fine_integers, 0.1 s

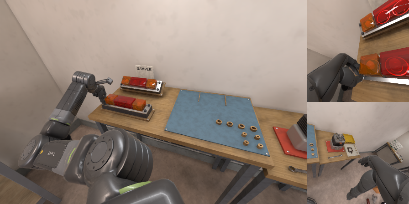R 431 -57 338, 0 0 -100, 100 0 0, 96, tips 15 -12 123, 21 106 124, 4 106 125, -13 107 122, -28 104 102. L -29 767 58, -4 2 -100, -21 -98 -1, 5, tips 15 -34 124, 24 -55 125, 5 -52 125, -10 -42 58, -21 -41 53. Base. Head 69 36. Camera 61 84 485, 25 76 -60, 93 -36 -7
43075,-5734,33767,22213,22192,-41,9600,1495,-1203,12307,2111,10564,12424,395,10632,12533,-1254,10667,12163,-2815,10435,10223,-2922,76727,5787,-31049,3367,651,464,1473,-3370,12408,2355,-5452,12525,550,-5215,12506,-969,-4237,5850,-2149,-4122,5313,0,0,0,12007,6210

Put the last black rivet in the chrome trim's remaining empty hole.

43077,-5739,33756,22226,22203,-66,9600,1492,-1201,12307,2112,10562,12425,393,10631,12533,-1256,10666,12164,-2816,10434,10224,-2939,76708,5739,-31060,3363,664,842,1473,-3070,12408,2355,-5652,12525,650,-5415,12506,-968,-4233,5728,-2143,-4191,5193,-3,4,-1,12002,6211
